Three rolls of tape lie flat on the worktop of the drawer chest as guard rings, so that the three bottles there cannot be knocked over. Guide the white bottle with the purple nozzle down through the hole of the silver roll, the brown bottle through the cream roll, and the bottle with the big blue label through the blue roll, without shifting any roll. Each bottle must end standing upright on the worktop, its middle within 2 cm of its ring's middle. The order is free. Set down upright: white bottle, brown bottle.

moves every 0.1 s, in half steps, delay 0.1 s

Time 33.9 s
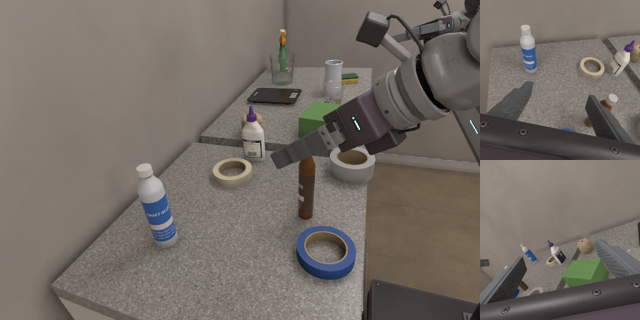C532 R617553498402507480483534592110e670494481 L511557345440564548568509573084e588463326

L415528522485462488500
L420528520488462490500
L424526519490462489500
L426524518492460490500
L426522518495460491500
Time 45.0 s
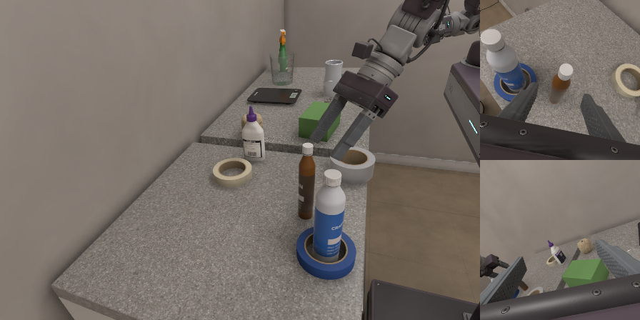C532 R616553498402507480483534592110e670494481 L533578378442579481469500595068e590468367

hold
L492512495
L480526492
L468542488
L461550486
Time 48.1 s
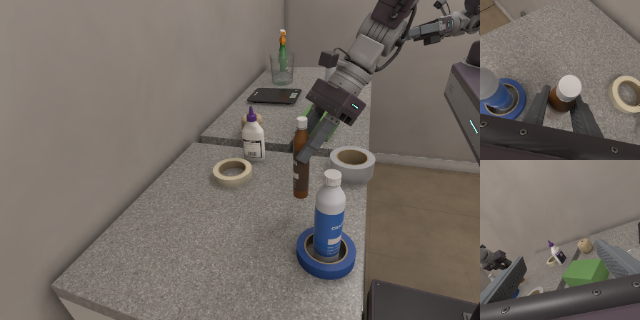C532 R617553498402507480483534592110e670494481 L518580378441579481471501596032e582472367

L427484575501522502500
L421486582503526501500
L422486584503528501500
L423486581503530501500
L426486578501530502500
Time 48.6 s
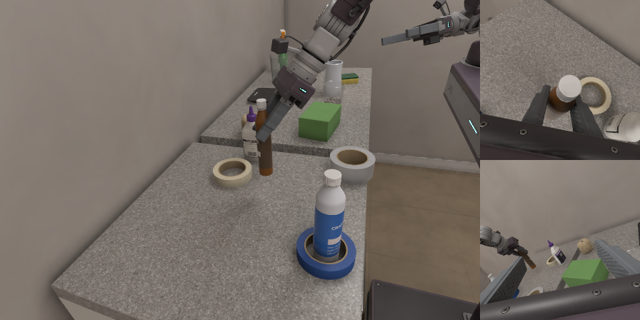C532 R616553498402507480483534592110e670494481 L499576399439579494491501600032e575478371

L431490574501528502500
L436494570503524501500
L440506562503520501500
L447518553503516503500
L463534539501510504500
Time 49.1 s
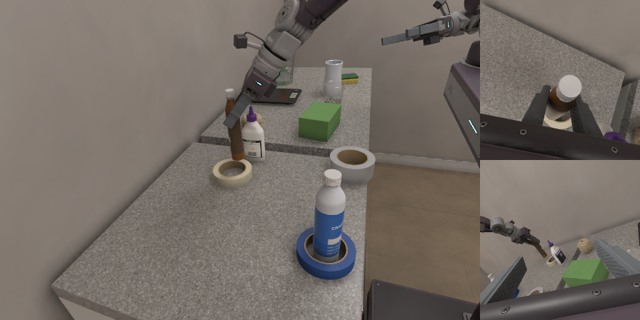C532 R616553498402507480483534592110e670494481 L482576417440580507512501599032e566490376

L480546522501506502500
L493554509
L498552501
L501544497
L503534497
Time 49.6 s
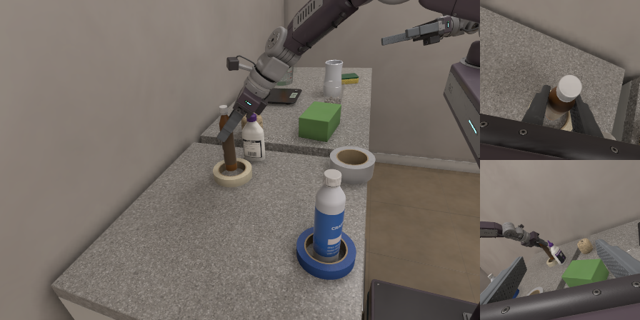C532 R616553498402507480483534592110e670494481 L477589422439579509515500599032e561502380

L503524497
L501518497500500500534
hold
hold
hold
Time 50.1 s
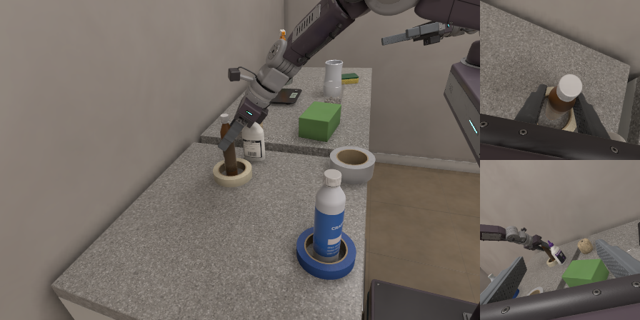C532 R616553498402507480483534592110e670494481 L478594422439579509515500599058e560506381

L501500497
hold
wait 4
L501496497
hold
hold
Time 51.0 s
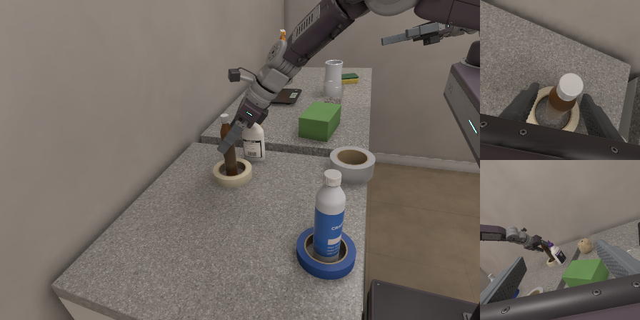C532 R616553498402507480483534592110e670494481 L478594422439579509515500599066e560506381

hold
L511488494
L521474492
L535454491
L548438491500500500510
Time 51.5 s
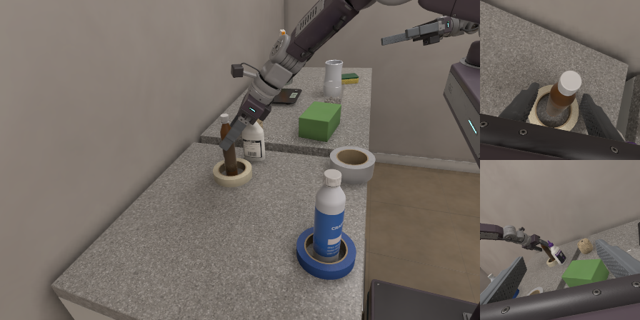C532 R616553498402507480483534592110e670494481 L480591422439579509515500599066e561503380

L557426492499504498500
L558424496499508496500
L551436505499508496500
L542452517499508496500
L541474532499510496500
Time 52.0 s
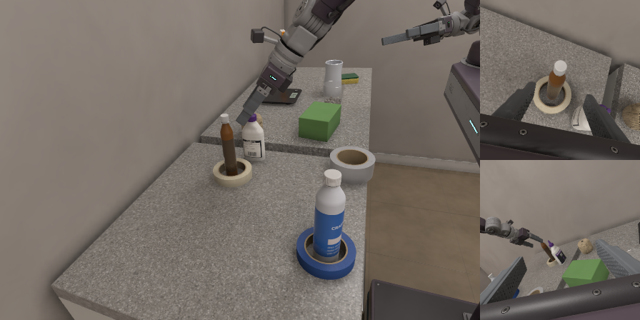C532 R616553498402507480483534592110e670494481 L494573422441579512520500598076e571485376

L545496543499512496500
L546520549499512496500
L540538547501512496500
L528554541501512497500
L516564532501510497500
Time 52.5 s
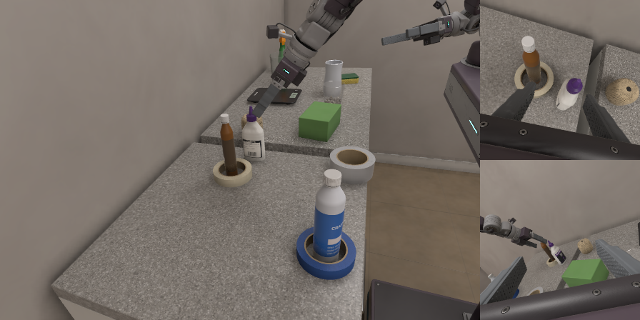C532 R616553498402507480483534592110e670494481 L505577434444581517530501595076e576485380

L506558523501508497500
L502540512
L499518504
hold
L501498497
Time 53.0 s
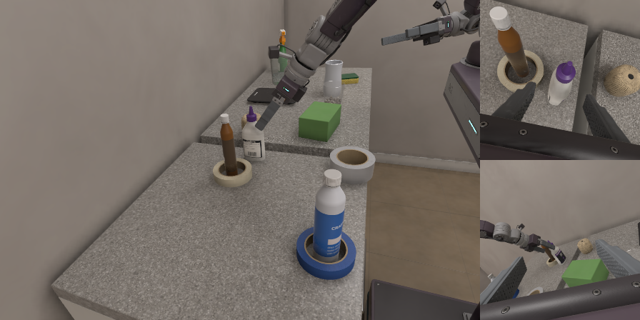C532 R616553498402507480483534592110e670494481 L506588439446582520535500594076e573493385

hold
L499500496
L491510499
L482524504
L474540510500502500500
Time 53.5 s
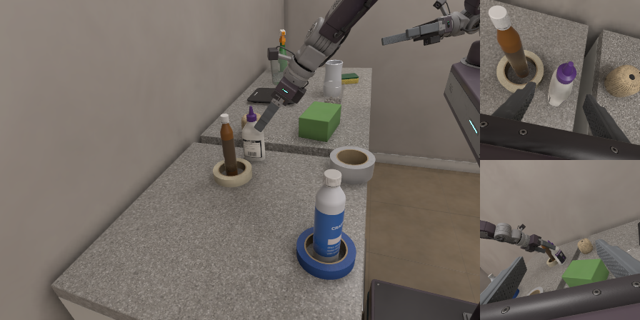C532 R616553498402507480483534592110e670494481 L505589439446582520535500594076e573494385

L466552512
L465550510500502500500
L469542509500502500478
L477532506
L484524504
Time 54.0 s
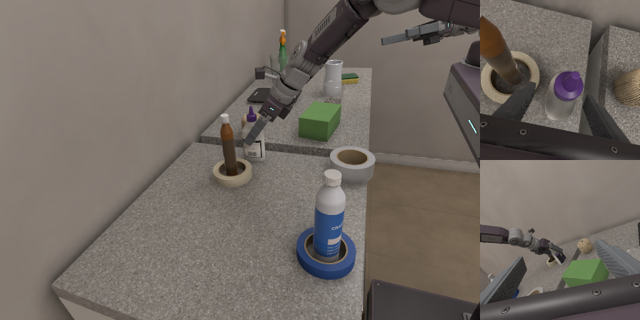C532 R616553498402507480483534592110e670494481 L497602442447582520536501593076e567507388

L492512501
hold
hold
L501498497503500501460
L501498497503500501460
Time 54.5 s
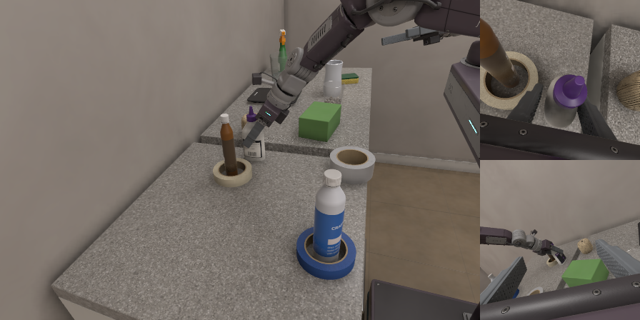C532 R616553498402507480483534592110e670494481 L495604443447582520536500593042e566512389

L501498497500500500490
L499498498500500500490
L499496498500500500490
L499482498
L500466500
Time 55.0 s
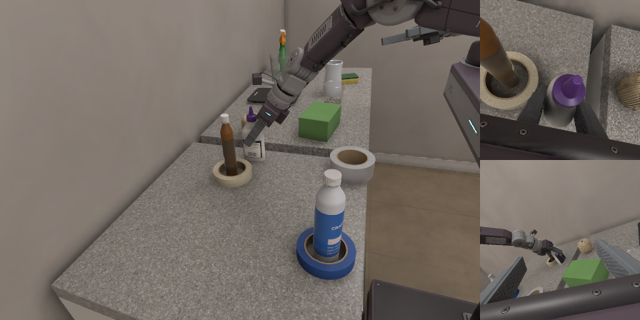C532 R616553498402507480483534592110e670494481 L495604442447582521536500593040e566512389

L502450499
L503446497
L503462497
L501484497
hold
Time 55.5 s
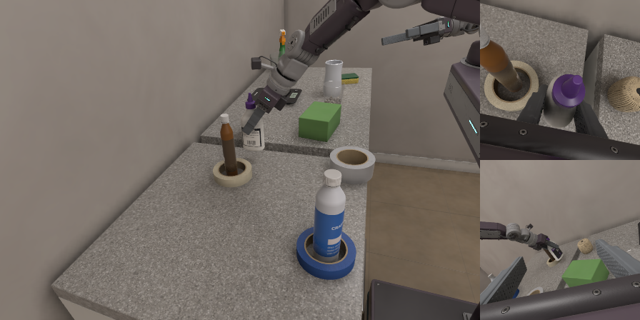C532 R616553498402507480483534592110e670494481 L495594443447582521536500593040e567505387

hold
L503482497
L511468494
L527454486500498500500
L546450479500496500500
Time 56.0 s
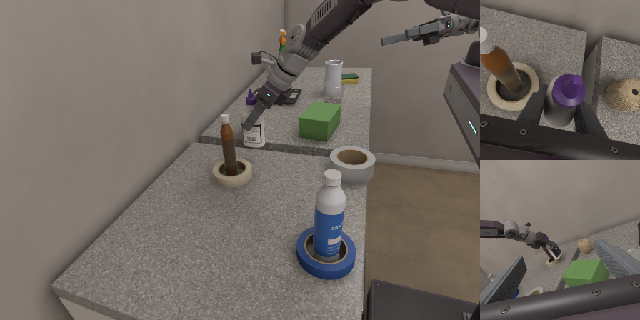C532 R616553498402507480483534592110e670494481 L496590442447582521536500593040e568502387

L568456471500492500500
L584468463500490500500
L592482460497488499500
L593492458497486499500
L597498456497486499500
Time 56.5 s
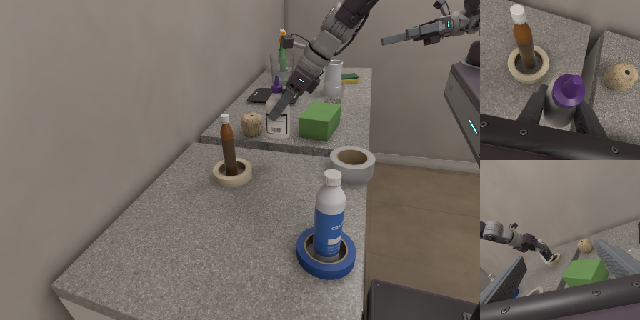C532 R616553498402507480483534592110e670494481 L515582434445582516529500596040e579486383

L601500455499486498500
L603500454500484500500
L603500454500484500500
L603500454497486499500
L599502456497488499500
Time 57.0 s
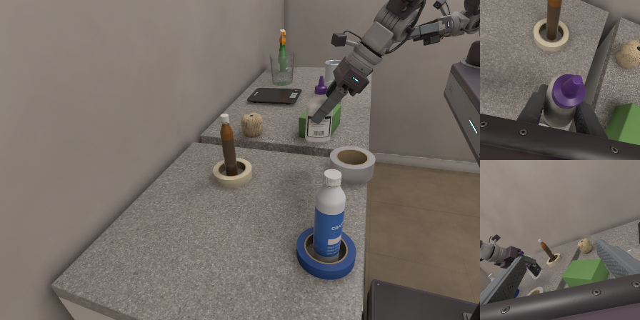C532 R616553498402507480483534592110e670494481 L542582424443582509516500599040e593476381

L588508460499490498500
L571516466499492498500
L547522477499494498500
L525526487
L509518495
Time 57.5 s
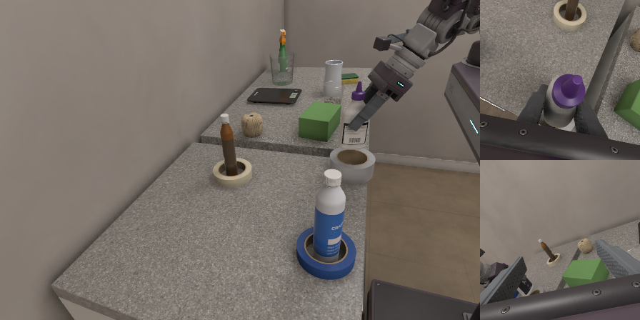C532 R617553498402507480483534592110e670494481 L560585416443582505509501600040e604474381

L501506497
hold
hold
hold
hold
hold
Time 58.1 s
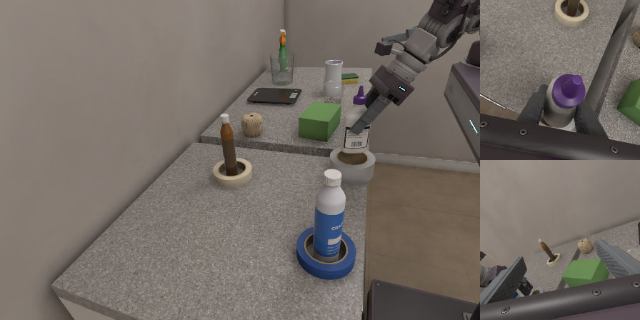C532 R617553498402507480483534592110e670494481 L560587416443582504509501600040e604475382

L497500499
hold
L499498498
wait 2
L501512497
L501528496
L501538497
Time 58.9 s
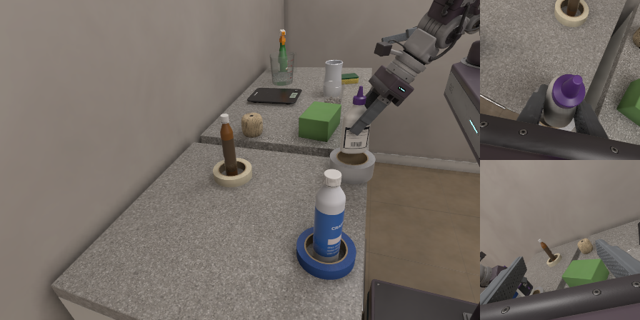C532 R617553498402507480483534592110e670494481 L560588416443582504509501600040e604476383

L501542497
L499542498
L499540496500500500500
L501534496
L501526497
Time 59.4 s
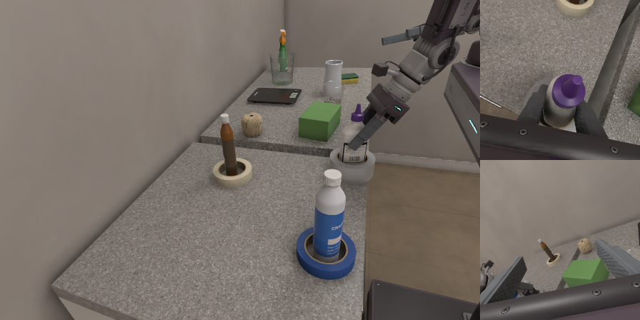C532 R616553498402507480483534592110e670494481 L560599416443582504509501600040e603484391

L501518497
L499514498500500500534
L499508498
hold
hold
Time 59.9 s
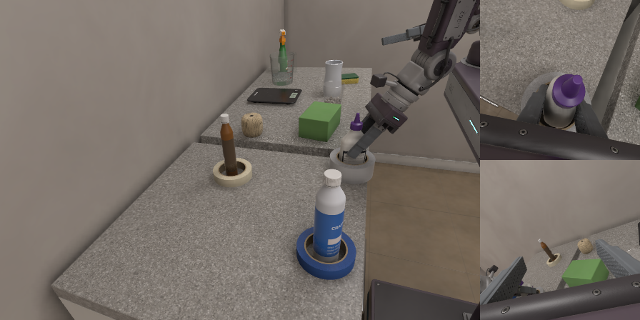C532 R617553498402507480483534592110e670494481 L560604416443582504509501600041e602488394

hold
hold
hold
hold
L508488497
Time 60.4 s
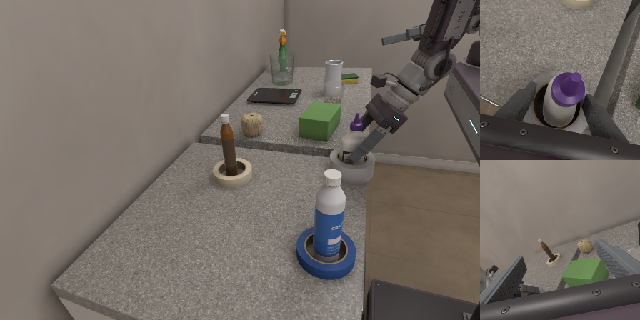C532 R617553498402507480483534592110e670494481 L561604416443582504509501600074e602488394

L516472496
L528452496
L538436495500500500536
L540420494
L537410495
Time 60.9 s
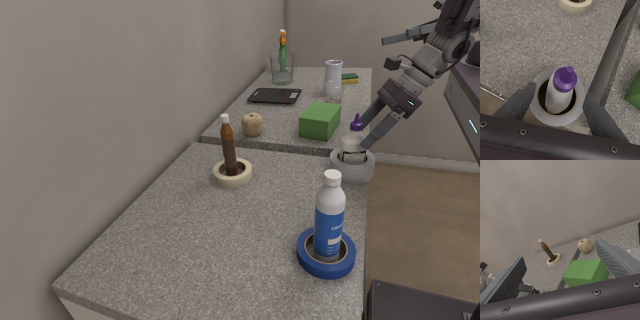C532 R616553498402507480483534592110e670494481 L567593415443582504509501600091e607480388

L526406497
L516404496
L508406497
L504414499
L499436498
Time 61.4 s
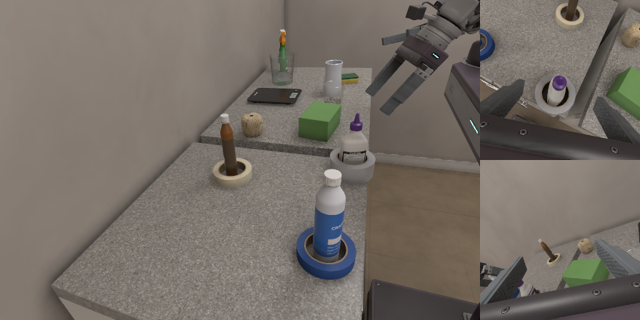C532 R617553498402507480483534592110e670494481 L573568415443582505509501600110e612466370

L497456499
L497478499
L497492499
hold
hold
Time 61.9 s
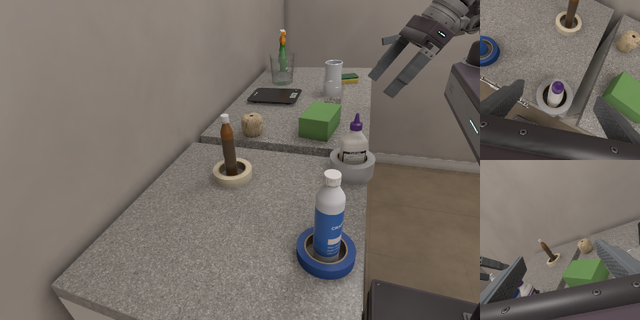C532 R617553498402507480483534592110e670494481 L573561415443582504509501600110e612463363

hold
hold
hold
hold
hold
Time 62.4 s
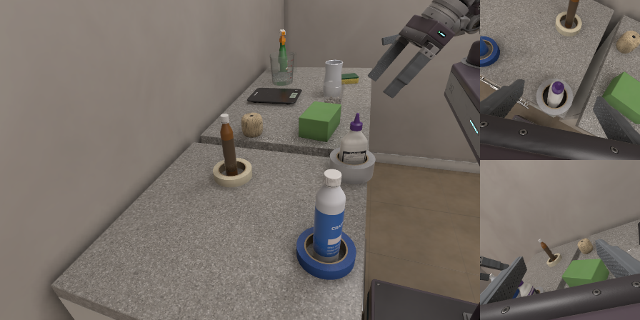C532 R617553498402507480483534592110e670494481 L573561415443582504509501600110e612463363

hold
hold
hold
hold
hold
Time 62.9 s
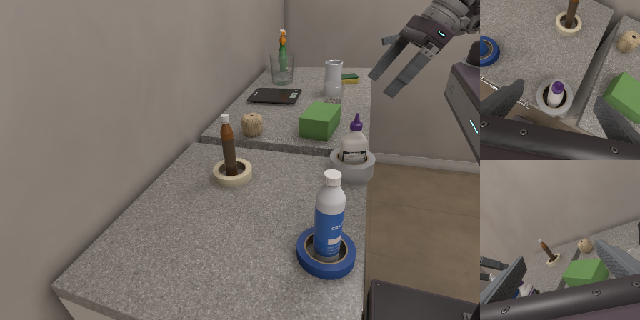C532 R617553498402507480483534592110e670494481 L573561415443582504509501600110e612463363

done
